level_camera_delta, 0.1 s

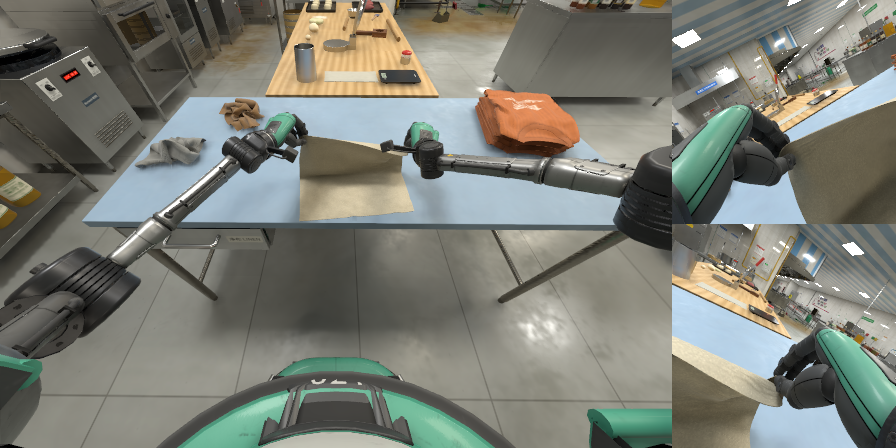R 221 410 609, -1 81 59, 24 -57 79, 0, tips 16 46 122, 21 57 125, 4 55 125, -13 51 122, -28 53 109. L -96 371 584, 36 75 56, -19 64 -74, 0, tips 17 -43 123, 21 -55 125, 4 -50 126, -13 -47 122, -28 -50 109. Base. Head 0 48. Camera 1325, 0 80 60, 100 0 0

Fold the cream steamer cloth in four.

R500511485498500500500t501509496i499491497m501496498r500500500l500500500 L500514477502500499500t501488495i500506498m500505498r500500500l500500500 B500500500
